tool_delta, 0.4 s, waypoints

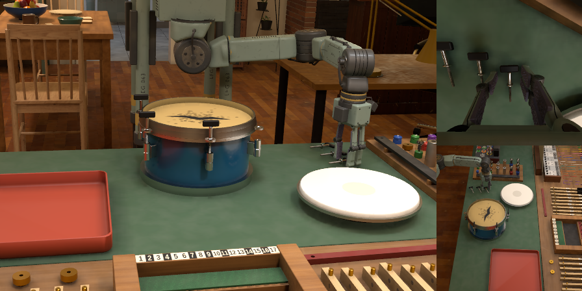R 355 533 1479, 0 100 0, 56 0 -83, 45. Base. Camera 554, 1 33 94, 100 -4 0

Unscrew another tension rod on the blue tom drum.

R473492430500500500500 B500500500
